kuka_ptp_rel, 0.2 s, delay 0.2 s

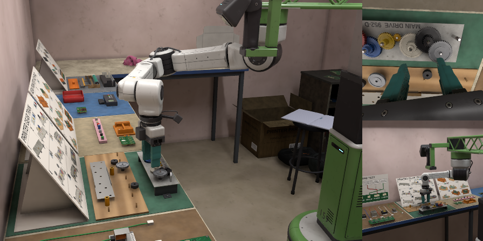R joints 36 81 -96 107 -101 87 -129, 721 138 92, 0 0 -100, -37 93 0, 50. Torso joints 458. Base. Camera 806 1259 626, -15 -93 -34, -99 15 2

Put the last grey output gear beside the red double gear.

PTP_REL {A1 2.42, A2 0.52, A3 -0.06, A4 -5.23, A5 0.79, A6 -0.62, A7 -4.08}
GRIP(54.1)
